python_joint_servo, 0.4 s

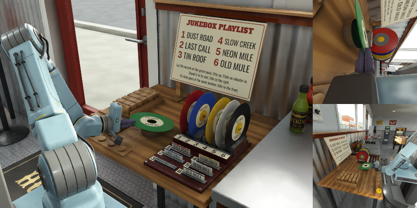R joints -74 52 -28 135 -126 68 81, 458 196 69, 91 -37 -21, 19 -7 98, 1. Torso joints 498. Base. Camera -249 -561 647, 67 60 -44, 65 -76 -3
arm.servo_j([-1.287, 0.916, -0.493, 2.360, -2.193, 1.182, 1.422])
arm.gripper.move(0.001)
torso.move(0.498)
base.move(0.000, 0.000, 0.000)

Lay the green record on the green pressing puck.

arm.servo_j([-1.279, 0.942, -0.481, 2.352, -2.196, 1.188, 1.440])
arm.gripper.move(0.019)
